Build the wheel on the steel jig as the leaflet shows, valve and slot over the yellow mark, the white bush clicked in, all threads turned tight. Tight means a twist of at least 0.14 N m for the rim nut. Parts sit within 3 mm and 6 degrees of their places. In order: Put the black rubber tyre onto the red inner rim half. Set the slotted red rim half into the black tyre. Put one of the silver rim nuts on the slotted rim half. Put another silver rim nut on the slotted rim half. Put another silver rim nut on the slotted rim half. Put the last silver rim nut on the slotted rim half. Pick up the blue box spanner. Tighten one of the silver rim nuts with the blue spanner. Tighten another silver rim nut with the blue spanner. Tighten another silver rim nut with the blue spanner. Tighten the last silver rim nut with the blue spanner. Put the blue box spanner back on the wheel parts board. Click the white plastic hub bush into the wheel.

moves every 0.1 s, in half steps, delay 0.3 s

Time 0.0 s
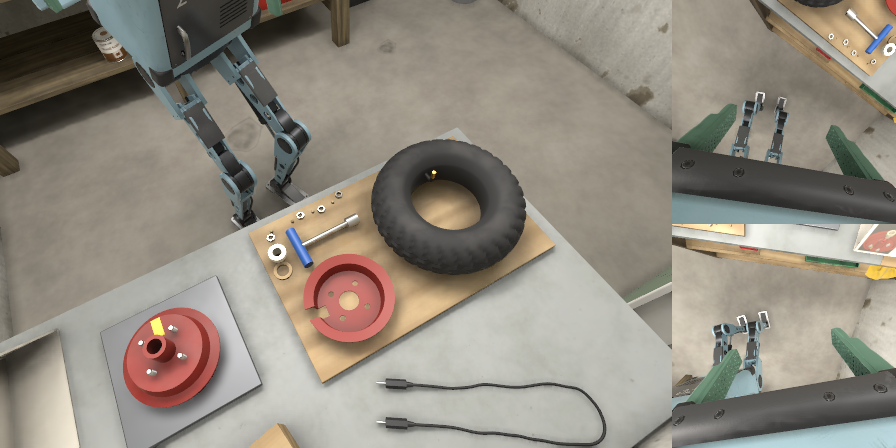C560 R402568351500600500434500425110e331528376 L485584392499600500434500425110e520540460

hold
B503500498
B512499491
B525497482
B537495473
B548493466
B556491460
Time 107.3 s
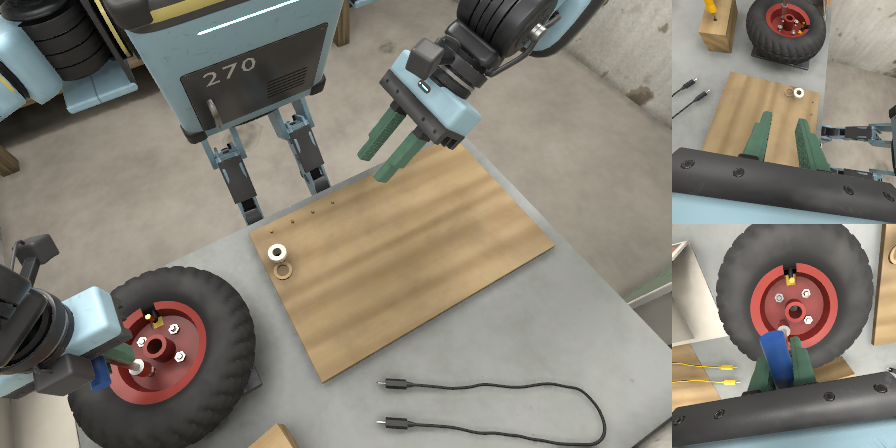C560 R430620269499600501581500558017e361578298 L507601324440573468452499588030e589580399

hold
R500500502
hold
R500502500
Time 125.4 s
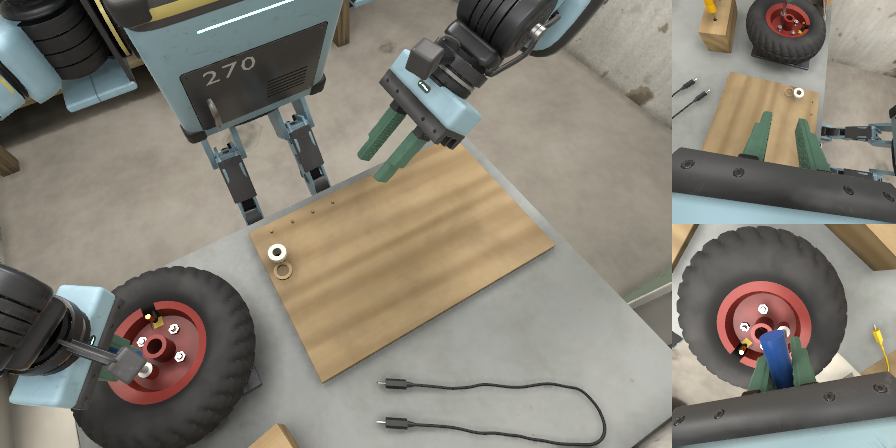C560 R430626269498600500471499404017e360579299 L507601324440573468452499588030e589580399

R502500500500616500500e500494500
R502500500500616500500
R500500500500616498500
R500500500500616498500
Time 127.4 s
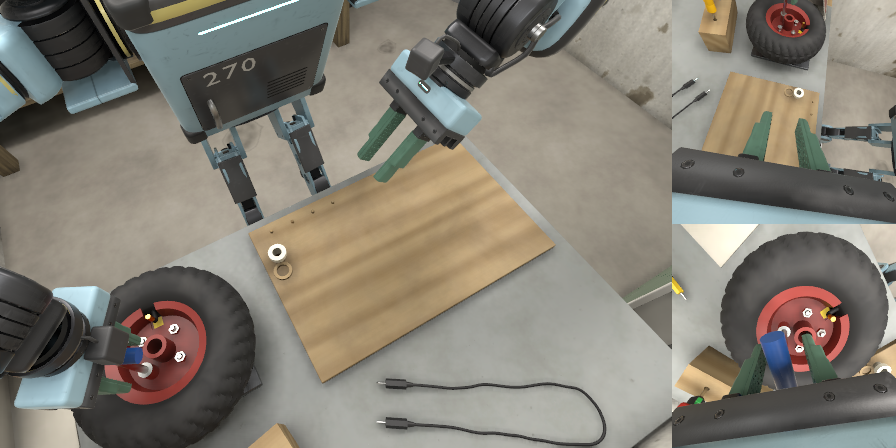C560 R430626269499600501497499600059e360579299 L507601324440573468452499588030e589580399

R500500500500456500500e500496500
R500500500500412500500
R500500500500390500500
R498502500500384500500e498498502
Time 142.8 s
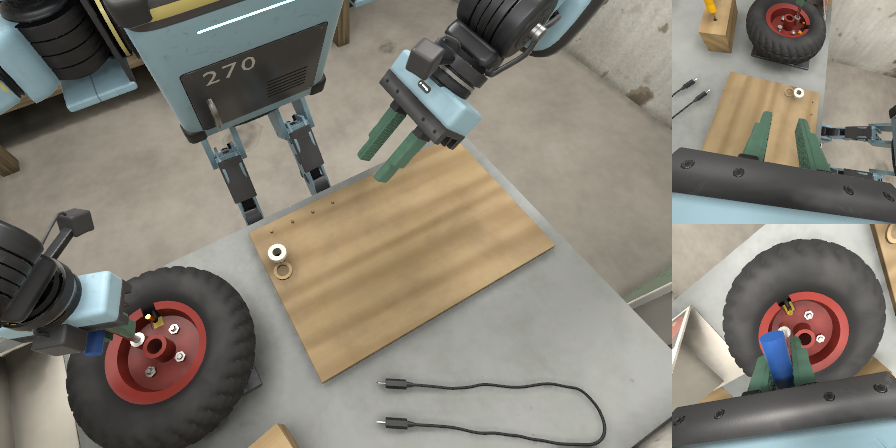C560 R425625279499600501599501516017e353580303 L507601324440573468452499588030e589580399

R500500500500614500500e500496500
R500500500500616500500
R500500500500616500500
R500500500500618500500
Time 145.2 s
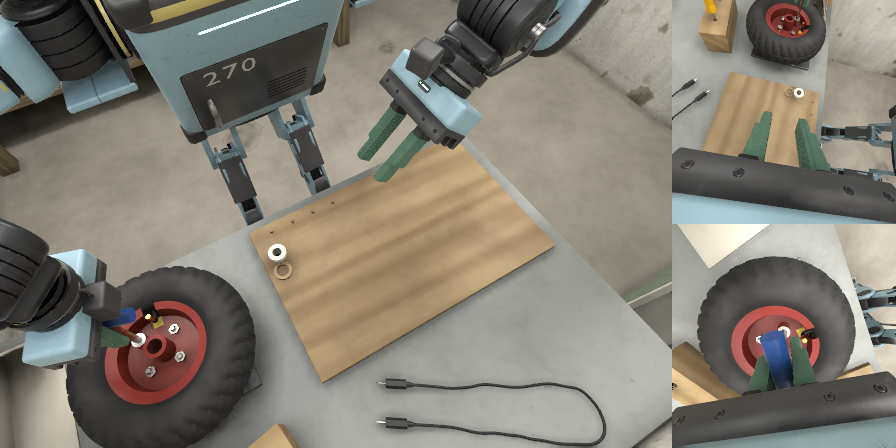C560 R425626279498600501488499599017e353579303 L507601324440573468452499588030e589580399

R500500500500500500540
R500500500500500500540
R500500500500500500540
R500500500500500500531
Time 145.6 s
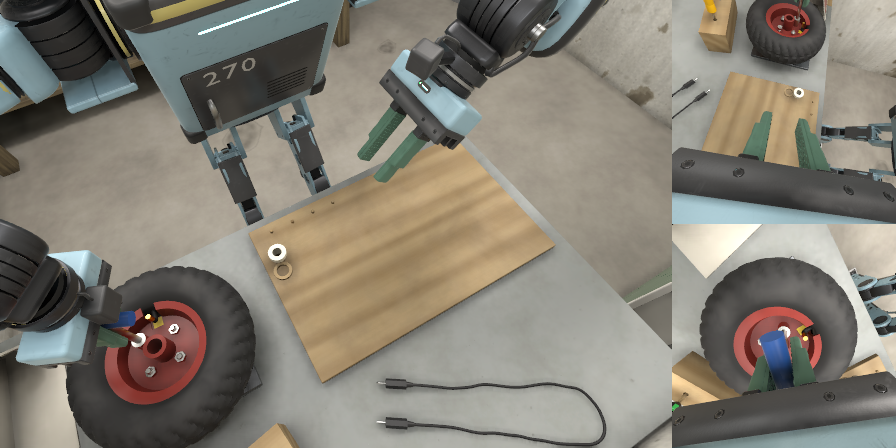C560 R425626279498600501491499600018e353579303 L507601324440573468452499588030e589580399

hold
hold
R500500500500492500532
R500500500500452500500
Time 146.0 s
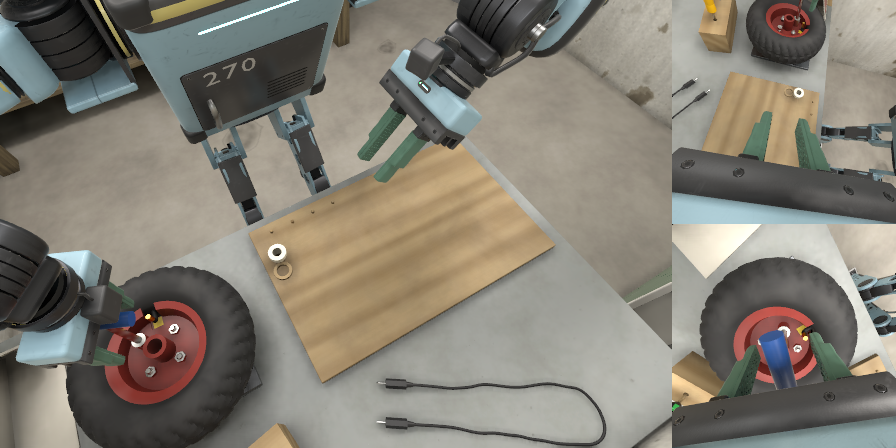C560 R425626279498600501491499600064e353579303 L507601324440573468452499588030e589580399

R500502500500408500500
R500502500500386500500e498494502
R500500500500382498500
R500498500500382498500
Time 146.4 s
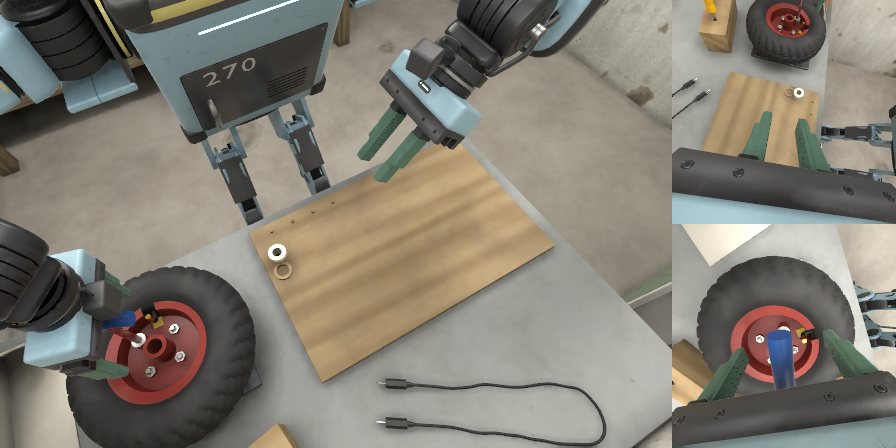C560 R425626279498600501458499591096e353580303 L507601324440573468452499588030e589580399

R500502500500384500500
R500500500500384500500
R500498500500382500500
R500500500500384500500e500496500
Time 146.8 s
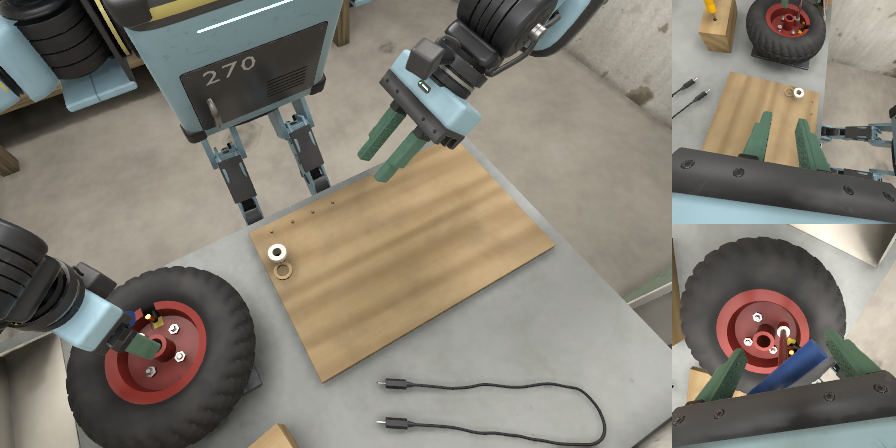C560 R425626279499600500404499526096e353580303 L507601325440573468452499588030e589580399

R500500500500384500500
R500500500500384500500
R500500500500384500500
R500500500498384500500
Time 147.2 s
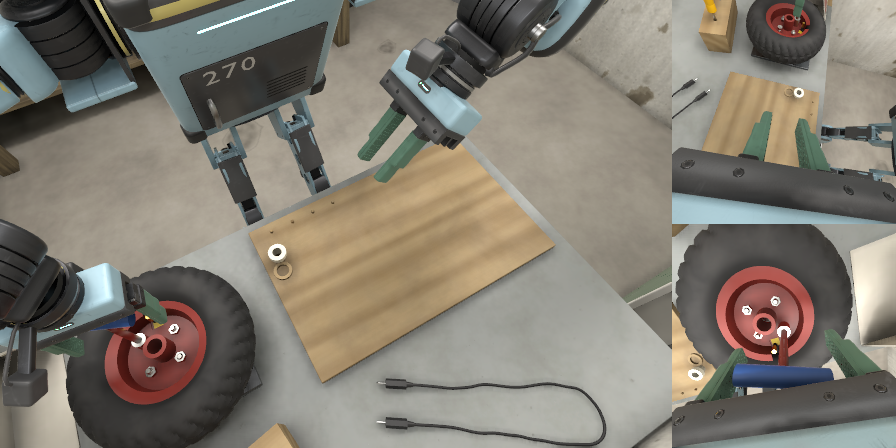C560 R425626279499600500417499444096e353580303 L507601325440573468452499588030e589580399

R500500500498382500500e498496502
R500500500500382502500
R500500500500384502500
R500502500500384500500
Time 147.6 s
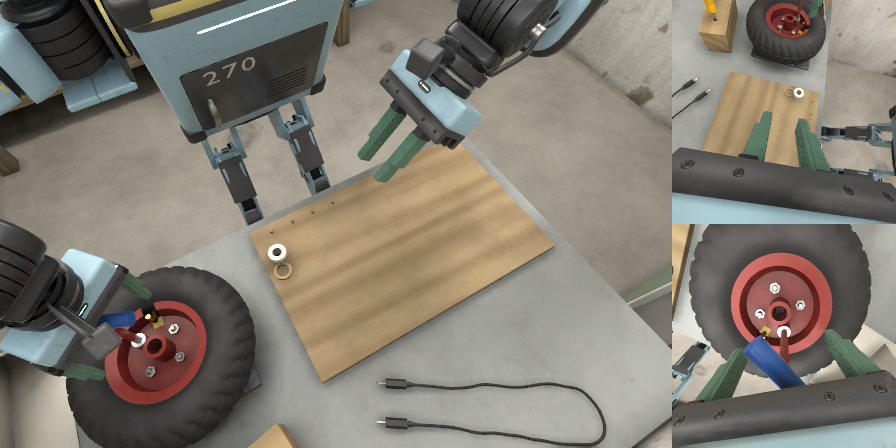C560 R425626279499600500490500401096e353580303 L507601324440573468452499588030e589580399

R500498500500384500500
R498500500500384500500e500496500
R500500500498384500500
R500500500498384500500
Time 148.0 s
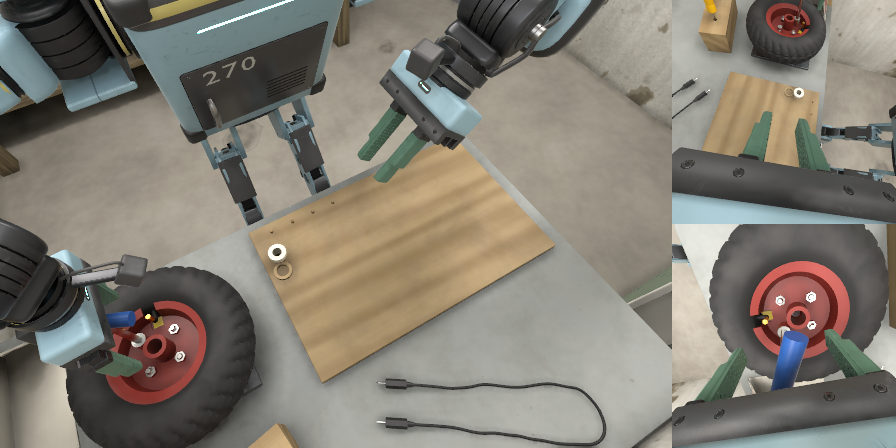C560 R425626279499600500569501428096e353581303 L507601324440573468452499588030e589580399

R500500500500382500500
R500500500500382500500e500500500
R500500500500384500500
R500500500500384500500
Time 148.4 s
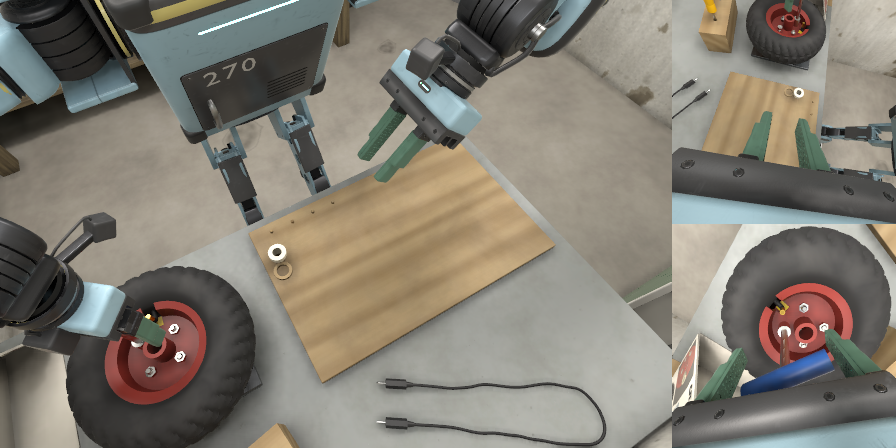C560 R425626279499600500600501505096e353581303 L507601325440573468452499588030e589580399

R500500500500392500460e500496500
R500500500500432500460
R500500500500474500460
R500500500500496500460
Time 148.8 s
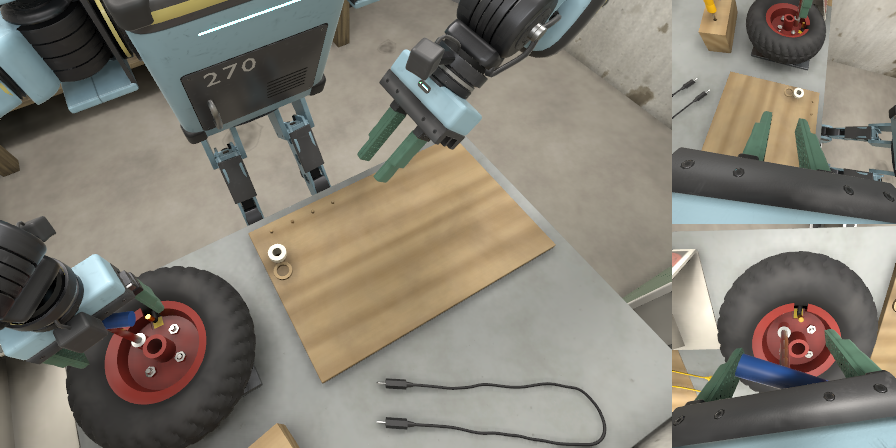C560 R425626279499600501562500578087e353581303 L507601324440573468452499588030e589581399

R500500500500500500460
R500500500500500500460
R500500500500500500470
hold
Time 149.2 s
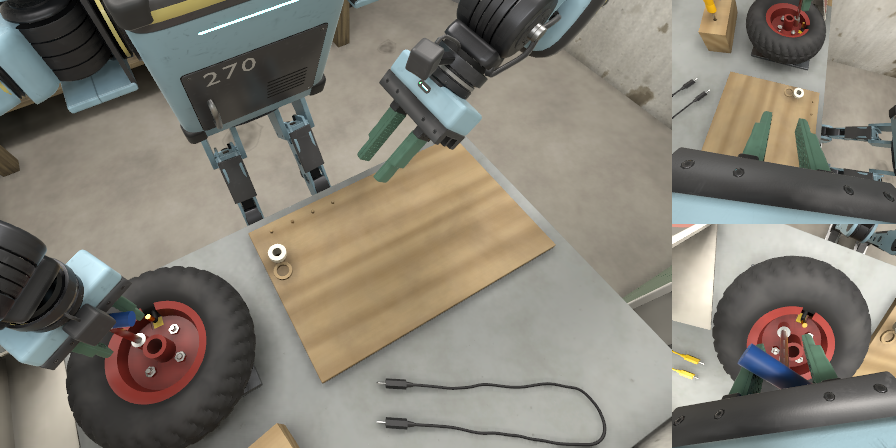C560 R425626279499600501553500585030e353580303 L507601324440573468452499588030e589580399

R500500500500510500500
R500500500500550500500
R500500500500590500500
R500500500500612500500
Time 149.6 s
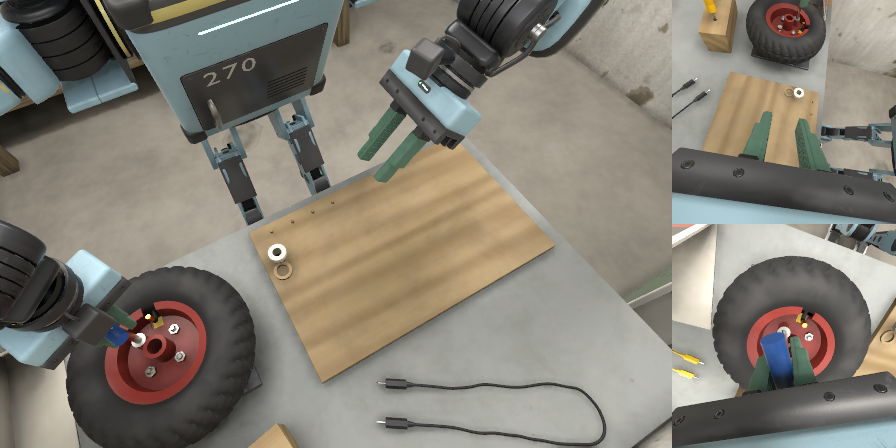C560 R425626279499600501555500583017e353580303 L507601324440573468452499588030e589580399

R500500500500616500500
R500500500500616500500e498494502
R500500498500618500500
R500500498500618500500
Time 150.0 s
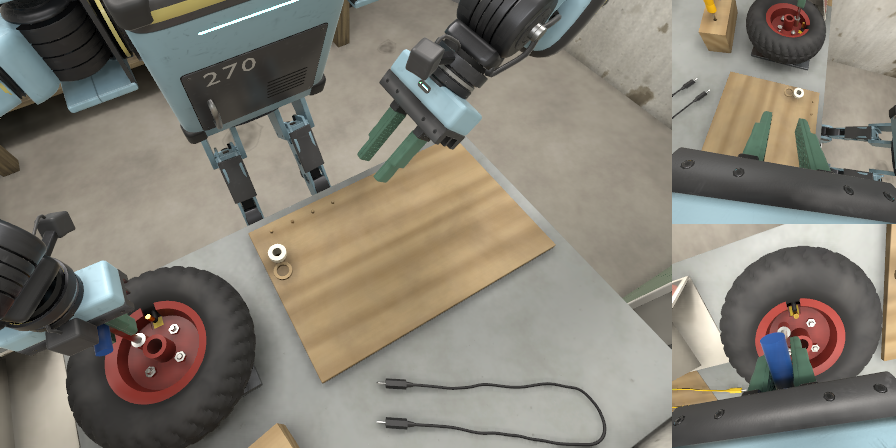C560 R425626279500600500597500524017e353581303 L507601325440573468452499588030e589580399

R500500500500618500500
R498500500500616500500e500498500
R498500500502616500500
R498500500502616500500
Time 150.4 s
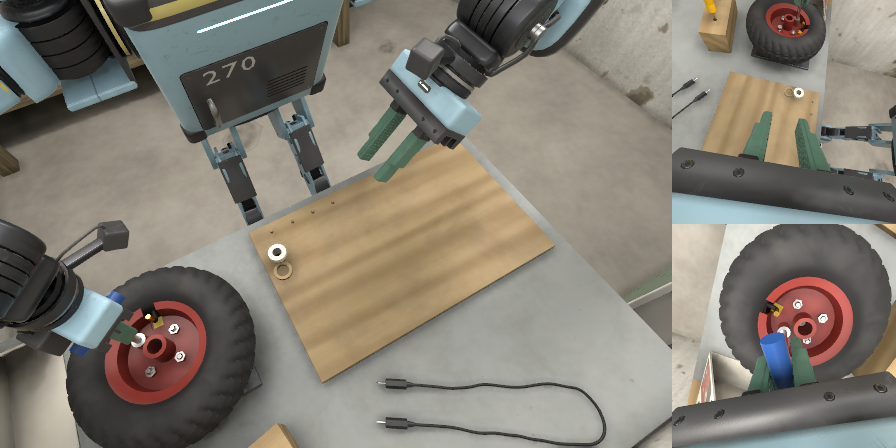C560 R425626279500600500581500441017e353581303 L507601325440573468452499588030e589580399

R500500500500616502500e502494498
R500500500500618502500
R498500500502616500500
R498500500502616500500
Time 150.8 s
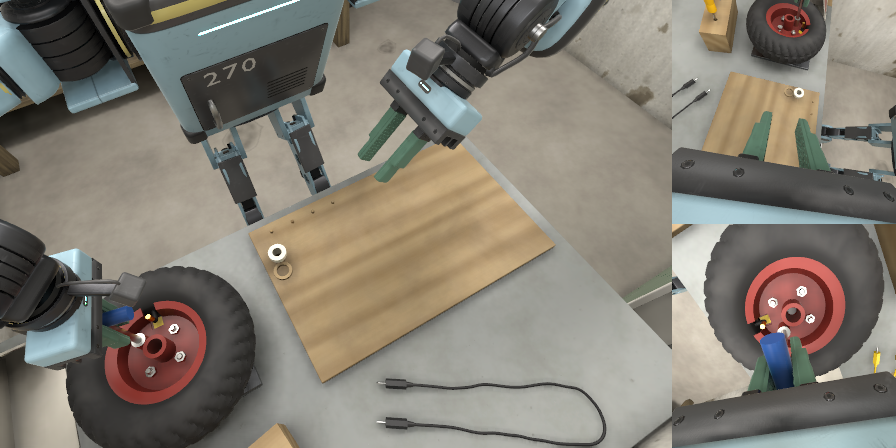C560 R425626279499600500508500400017e353580303 L507601324440573468452499588030e589580399

R498500500500618500500e500496500
R500500500500618500500
R500500500500616500500
R500500500502616500500
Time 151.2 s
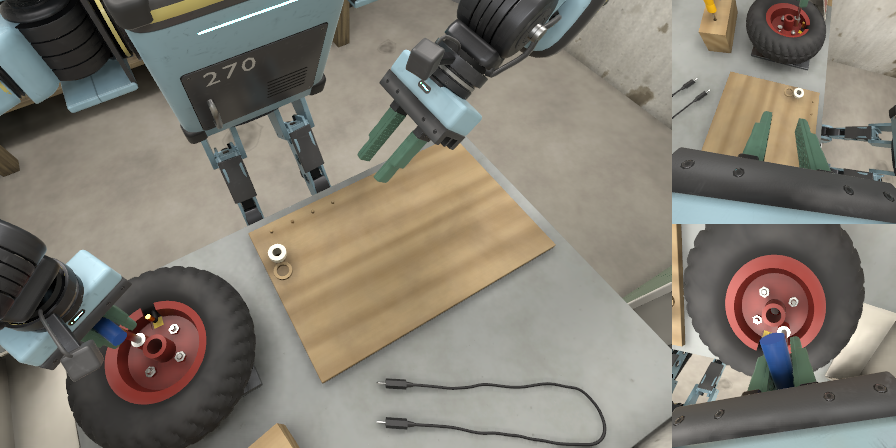C560 R425626279499600500429499430017e353580303 L507601324440573468452499588030e589580399

R500500500502616500500e500496500
R500500500500616500500
R500500502500616500500
R500500500500618500500
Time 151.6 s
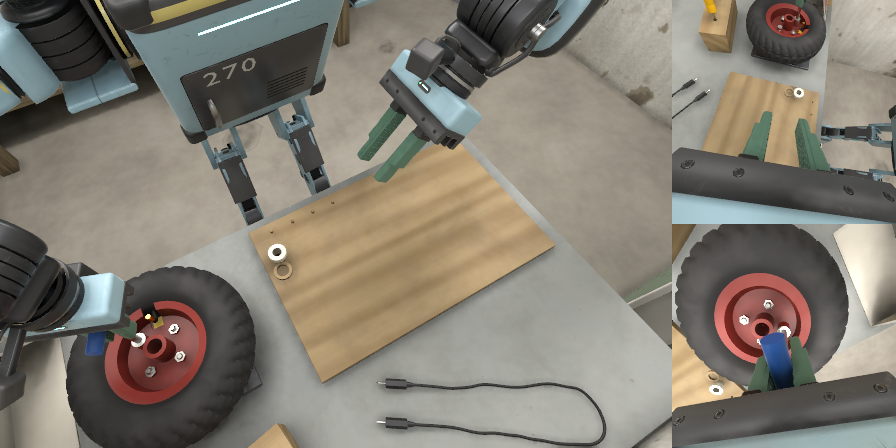C560 R425626279499600501400499508017e353580303 L507601324440573468452499588030e589580399

R500500500500618500500e500494500
R500500500500616500500
R500500500500608500500
R500500500500568500500
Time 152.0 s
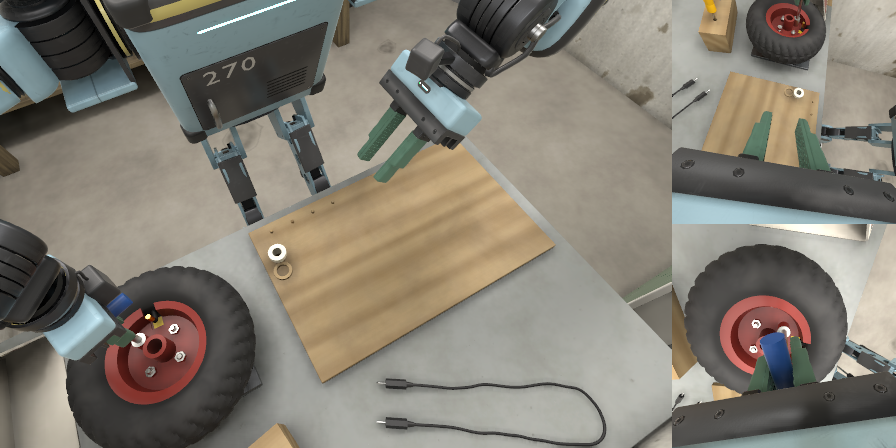C560 R425626279499600501442499581017e353579303 L507601324440573468452499588030e589580399

R500500500500526500500
hold
hold
R500500500500500500540
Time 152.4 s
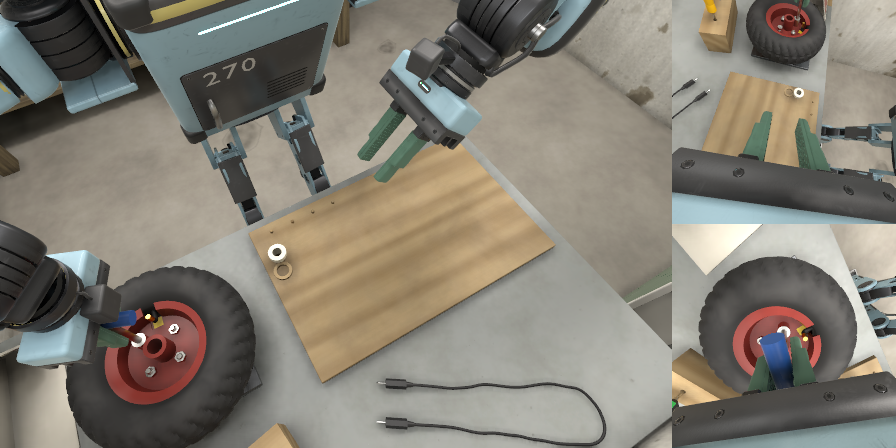C560 R425626279499600501490499599017e353579303 L507601324440573468452499588030e589580399

R500500500500500500540
R500500500500500500539
hold
hold
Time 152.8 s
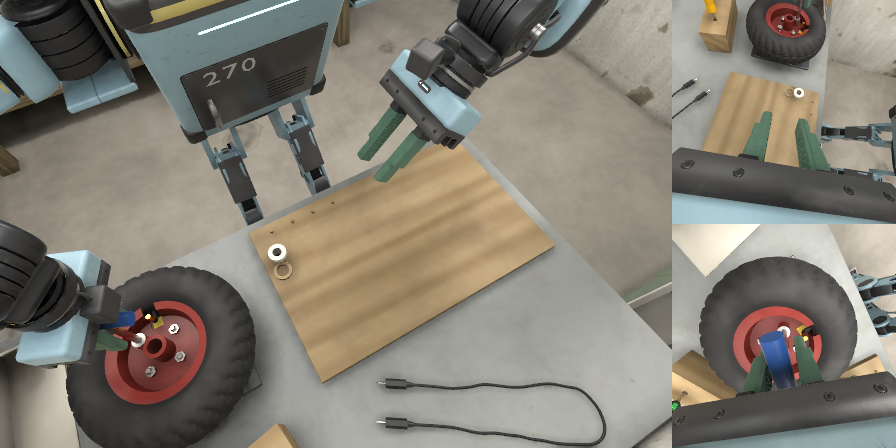C560 R425626279499600501490499599040e353579303 L507601324440573468452499588030e589580399

hold
R500500500500492500532
R500500500500452500500
R500500500500410500500
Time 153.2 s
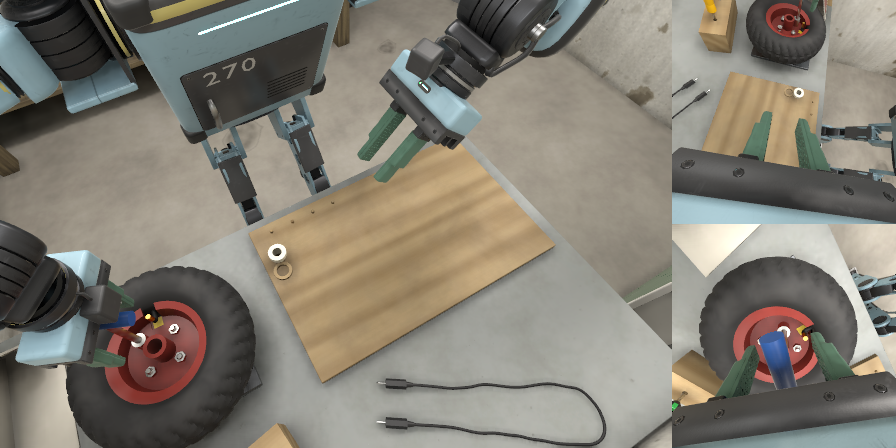C560 R425626279499600501490499599064e353579303 L507601324440573468452499588030e589580399

R500500500500388500500e500496500
R500500500500384500500
R500500500500382500500
R500500500500382500500
